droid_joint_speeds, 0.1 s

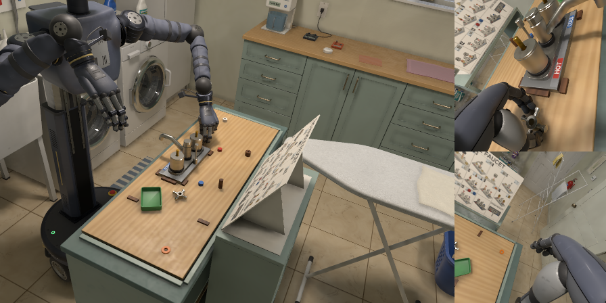R joints 83 57 -44 107 -110 103 -142, 529 -305 1259, 0 0 -100, 100 0 0, 96, tips 15 -12 123, 21 106 124, 4 106 125, -13 107 122, -28 104 102. L joints 56 72 -87 114 56 -32 18, 460 265 878, 0 0 -100, -81 58 0, 39, tips 14 -20 124, 23 -74 125, 7 -74 125, -10 -42 58, -22 -41 53. Torso joints 762. Base. Camera 1193 -857 1774, -39 72 -58, 83 55 12

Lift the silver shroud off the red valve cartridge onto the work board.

[0.00, 0.00, 0.00, 0.00, 0.00, 0.00, 0.00, 0.00, 0.000, 0.000, 0.000, 0.000, 0.000, 0.000, 0.000, 0.000, 0.000, 0.000, 0.000, 0.000, 0.000, 0.000, 0.000, 0.02, 0.01, 0.01, 0.02, 0.02, -0.02, -0.01, 0.56, 0.000, 0.018, 0.000, 0.000, -0.012, 0.000, 0.000, 0.000, 0.000, 0.000, -0.002, 0.013, -0.001, 0.002, 0.011, 0.000, 0.000, 0.000, 0.00]
